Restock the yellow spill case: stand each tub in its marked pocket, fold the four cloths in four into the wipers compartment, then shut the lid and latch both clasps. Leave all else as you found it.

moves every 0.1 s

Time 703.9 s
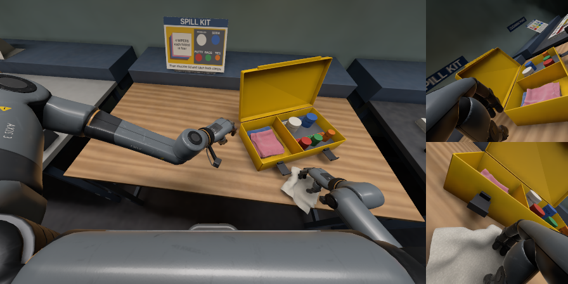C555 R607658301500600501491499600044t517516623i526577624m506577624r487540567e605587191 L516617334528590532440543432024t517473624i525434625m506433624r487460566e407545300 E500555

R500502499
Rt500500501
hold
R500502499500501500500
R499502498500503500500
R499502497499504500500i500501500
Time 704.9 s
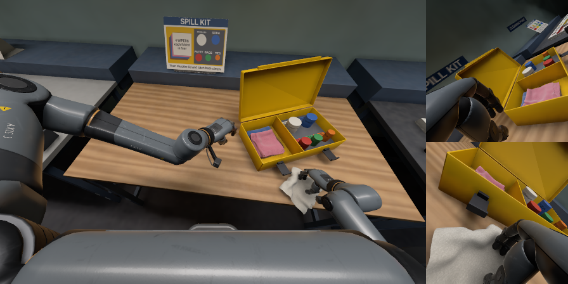C555 R606658300501600501499499600044t517517624i526578625m506577625r487540567e599591188 L516617334528590532440543432024t517473624i525434625m506433624r487460566e407545300 E500555

R498502496499506500500i500499500
R498502496499505500500t500499500m500499500
R498502497499505500500i500499499
R498502496499506500500
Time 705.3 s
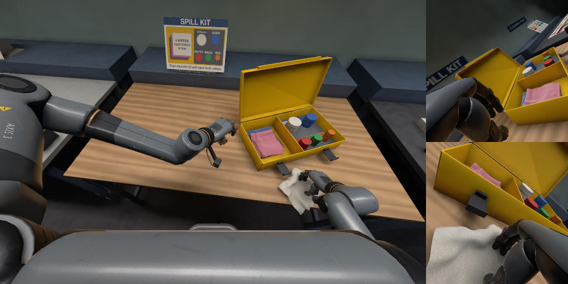C555 R605658299501600501508499600044t517517623i526578625m506577624r487540567e594593187 L516617334528590532440543432024t517473624i525434625m506433624r487460566e407545300 E500555

R498502496500506500500
R498501496500505500500i500499500
R498501496499505500500t500499501
R498502497499506500500
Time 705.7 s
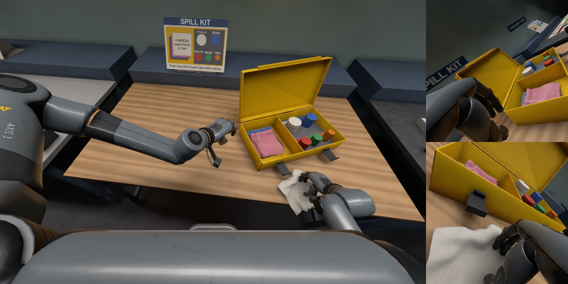C555 R604658297501600501517499599044t517517623i526577624m506577624r487540567e589596185 L516617334528590532440543432024t517473624i525434625m506433624r487460566e407545300 E500555

R498501497500506500500i500499501m500500501
R498501497500506500500
R498502497500506500500t501500500
R498502497500505500500
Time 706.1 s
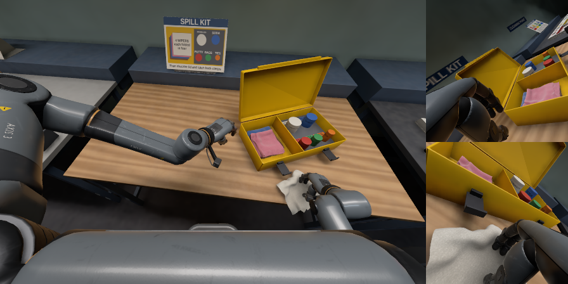C555 R603658296501600501525498597044t516517624i526577625m506577625r487540567e583598184 L516617334528590532440543432024t517473624i525434625m506433624r487460566e407545300 E500555

R498502496499505500500m500499500
R498502496499506500500
R498502496500506500500
R498502496500505500500t500499499m500499499
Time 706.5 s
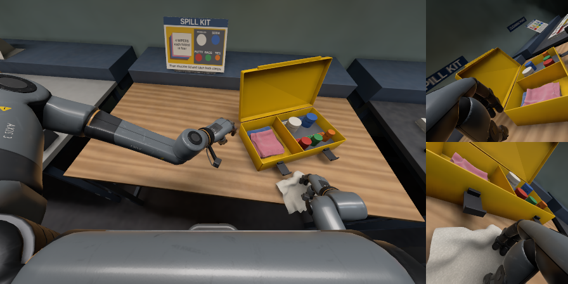C555 R602658295501600502533498594043t517517624i526577625m506577625r487540567e578600183 L516617334528590532440543432024t517473624i525434625m506433624r487460566e407545300 E500555

R498502496499505500500i500500499
R498502497499506500500
R498501497499506500500
R498501497500506500500
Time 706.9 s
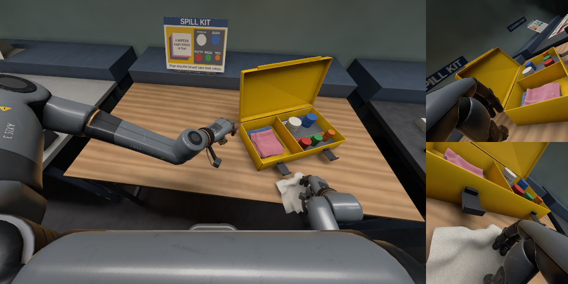C555 R601659294501600501541499591044t517516623i526577624m506576624r487540567e573602183 L516617334528590532440543432024t517473624i525434625m506433624r487460566e407545300 E500555

R498501496500505500500
R498501497500505501500t500500501m500500501
R498501497500504500500i500500501
R499501498500503500500
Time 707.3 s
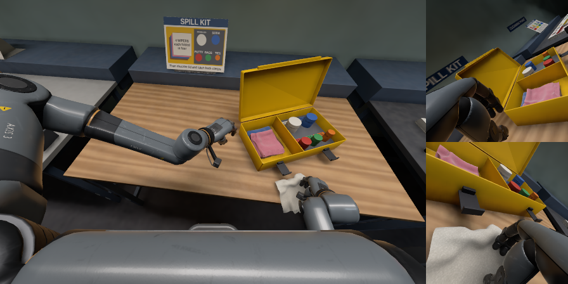C555 R600659293500600501547499588044t517516623i526577624m506577625r487540567e568603183 L516617334528590532440543432024t517473624i525434625m506433624r487460566e407545300 E500555

hold
Ri500499500
R500502500499500500500
Rm500500499
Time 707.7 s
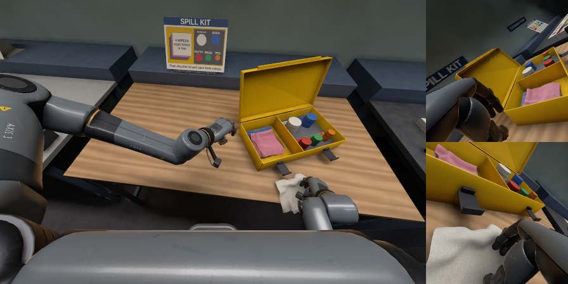C555 R600658292501600501548499588044t517517624i526577625m506577625r487540567e568603183 L516617334528590532440543432024t517473624i525434625m506433624r487460566e407545300 E500555

Rt500501500i500498500m500499499 Li500499500
R500500499t500505500i499494500m500495500 L502501498500501499500t500506500i501494500m500494500
R500498499 L506502495501502498500t500510500i501489500m500490500
R501497500t500505500m500495500 L510503491502503497500i501491500
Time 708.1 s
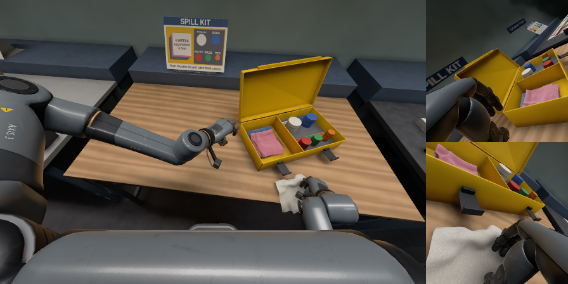C555 R600658292501600501548499588036t517520624i526572625m506573625r487540567e568603183 L518617333530590532440544433034t517479624i526428625m506427624r487460566e407546300 E500555

R501495500t500505499i500497499m500498499 L513505486503505497500
R501494500t501512498i499494499m500495499r500500497 L515506484504506496500e504516502
R501494500t500500499i500501500m500499500r500501500 L516506484504506495500e506518502
R501491501t500497501i500502501r500500501 L516506484504506495500e506517502
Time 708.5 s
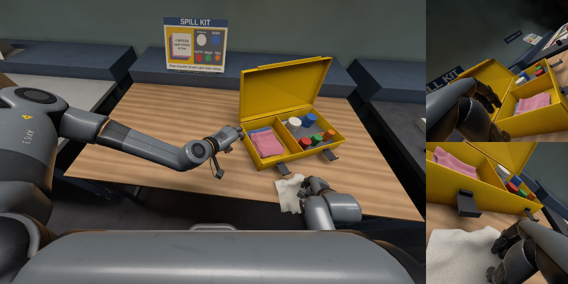C555 R600656292501600501548499588024t517528623i525568624m506569624r487540565e568603183 L524619327537586534437551441044t517483624i526423625m506423624r487460566e409553301 E500555

R502487501m500502501 L516506484504506495500
R503483501i500501500 L515507484504506496500
R504480502 L515508483504505496500
R506479502500499500500 L515508482503505496500
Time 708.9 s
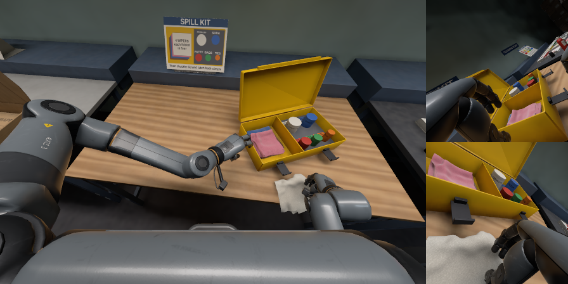C555 R602649293501600501548499588031t517523624i526571625m506571625r487540567e571602183 L531622319546581536436558450044t517483624i526423625m506423624r487460566e413562301 E500555

R508480502500497500500 L514509483503504496500e510517501
R511482503500495500500 L514510482503504496500e511516501
R514484504500494500500 L513511482502503496500e511517500
R517486504500492500500 L513511482502503497500
